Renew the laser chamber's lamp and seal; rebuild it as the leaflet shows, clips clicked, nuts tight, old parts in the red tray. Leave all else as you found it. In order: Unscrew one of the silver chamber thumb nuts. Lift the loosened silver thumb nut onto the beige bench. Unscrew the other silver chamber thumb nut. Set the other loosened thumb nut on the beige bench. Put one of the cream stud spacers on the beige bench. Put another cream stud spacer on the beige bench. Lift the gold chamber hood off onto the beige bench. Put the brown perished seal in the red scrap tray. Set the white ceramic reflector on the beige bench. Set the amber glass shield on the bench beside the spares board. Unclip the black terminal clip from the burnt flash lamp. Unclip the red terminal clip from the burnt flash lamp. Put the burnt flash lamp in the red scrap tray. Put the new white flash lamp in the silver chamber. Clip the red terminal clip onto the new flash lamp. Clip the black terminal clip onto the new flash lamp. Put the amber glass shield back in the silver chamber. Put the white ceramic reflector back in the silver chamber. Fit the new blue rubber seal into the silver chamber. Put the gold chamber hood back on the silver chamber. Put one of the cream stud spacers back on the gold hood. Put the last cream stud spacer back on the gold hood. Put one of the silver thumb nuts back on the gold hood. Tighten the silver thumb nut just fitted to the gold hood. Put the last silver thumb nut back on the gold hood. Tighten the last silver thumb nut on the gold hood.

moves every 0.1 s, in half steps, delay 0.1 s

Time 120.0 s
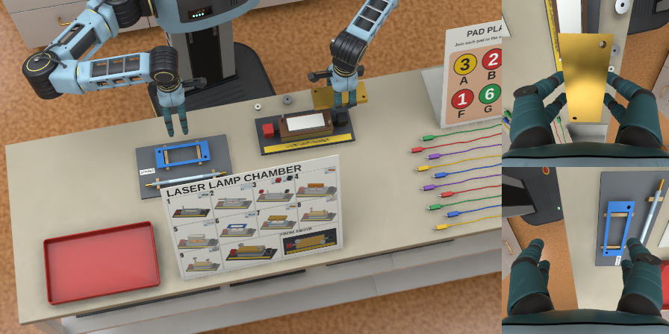C567 R441922471500600500516500401112t519434631i519566631m481566631r481434631e367886476 L554923484500600499484501599050t518533630i519467631m481467631r481533631e582885556

L626534567
L611556561
L587584549
L556604534502498498500
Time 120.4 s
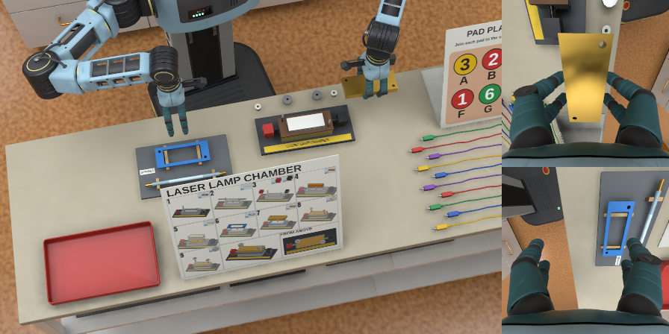C567 R441922471500600500516500401112t519434631i519566631m481566631r481434631e367886476 L571928493500600499483501599050t518533630i519467631m481467631r481533631e585888567

R498500500 L529608518
L509592509
L501566504e501508504
L498542502
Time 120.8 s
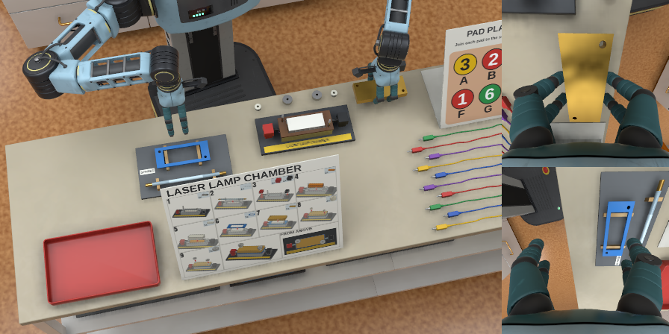C567 R441922471500600500516500401112t519434631i519566631m481566631r481434631e367886476 L579945497500600500483500598050t518533630i519467631m481467631r481533631e585893573

L498522502498500500500
L498512502
hold
hold
